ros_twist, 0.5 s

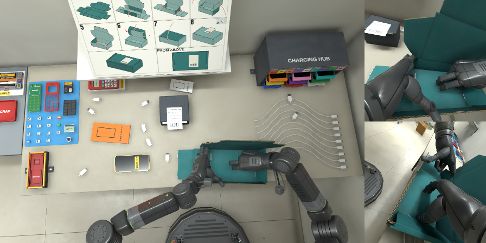R 474 -133 838, 0 -1 -100, 11 99 -1, 69, tips 15 7 125, 24 88 125, 6 94 125, -10 41 64, -22 40 58. L 489 -26 864, 2 -77 -63, -98 -14 15, 96, tips 19 38 105, 18 -130 106, 5 -131 108, -9 -33 67, -20 -33 65. Base. Camera 421 124 1984, 22 -1 -98, -6 -100 0

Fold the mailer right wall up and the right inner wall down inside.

right_twist: {linear: {x: 0.000, y: -0.009, z: 0.023}, angular: {x: -0.38, y: 0.04, z: 0.00}}
right_gripper: {position: 0.096}
right_thumb: {thumb_x: -0.002, thumb_y: -0.035, thumb_z: -0.006}
right_index: {index_x: -0.001, index_y: 0.024, index_z: -0.003}
right_middle: {middle_x: 0.001, middle_y: 0.020, middle_z: 0.000}
right_ring: {ring_x: 0.000, ring_y: 0.000, ring_z: 0.005}
right_little: {little_x: 0.001, little_y: 0.000, little_z: 0.003}
left_twist: {linear: {x: 0.001, y: -0.001, z: 0.000}, angular: {x: 0.00, y: 0.00, z: 0.00}}
left_gripper: {position: 0.096}
left_thumb: {thumb_x: 0.000, thumb_y: 0.000, thumb_z: 0.000}
left_index: {index_x: 0.000, index_y: 0.000, index_z: 0.000}
left_middle: {middle_x: 0.000, middle_y: 0.000, middle_z: 0.000}
left_ring: {ring_x: 0.000, ring_y: 0.000, ring_z: 0.000}
left_little: {little_x: -0.001, little_y: -0.001, little_z: -0.006}
cmd_vel: {linear: {x: 0.000, y: 0.000}, angular: {z: 0.000}}
